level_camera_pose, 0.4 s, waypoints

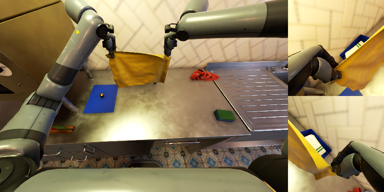R 134 275 524, 1 100 -1, -22 1 97, 0, tips 17 44 122, 24 55 126, 6 44 121, -14 43 56. L -171 271 510, 0 100 0, -15 0 -99, 0, tips 17 -36 125, 24 -50 125, 6 -46 124, -14 -42 56. Base. Head 0 52. Camera 1466, 0 78 62, 100 0 0
R533569381501600499478501597000t500500500i500500500m500500500r500500500 L457568377500600500485500401000t500500500i500500500m500500500r500500500 B500500500 E500500

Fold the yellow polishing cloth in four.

R541574384t505527486i498480492m500493495 L463573380t504463483i499517492m500513491
